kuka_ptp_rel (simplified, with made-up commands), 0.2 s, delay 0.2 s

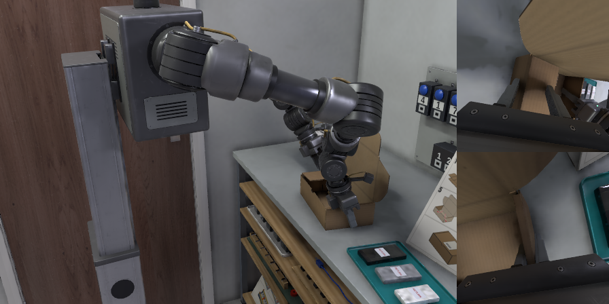R joints 72 16 -119 79 -48 -31 -15, 560 -179 19, 34 -8 -94, -22 -98 0, 9. L joints 72 17 -112 72 -23 -3 -44, 613 33 86, 27 -52 -81, -18 -85 49, 53. Torso joints 928. Base. Camera -162 -1043 707, 33 86 -39, 93 -37 -4

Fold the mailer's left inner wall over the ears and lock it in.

R: PTP_REL {A1 0.00, A2 0.35, A3 -0.09, A4 0.15, A5 0.42, A6 0.07, A7 -0.28}
R: GRIP(7.3)
L: PTP_REL {A1 1.20, A2 -8.89, A3 -4.27, A4 -2.51, A5 -9.12, A6 -14.26, A7 2.81}
L: GRIP(47.0)
SET_base({forward 0.1, left 0.0, turn_left -0.07})
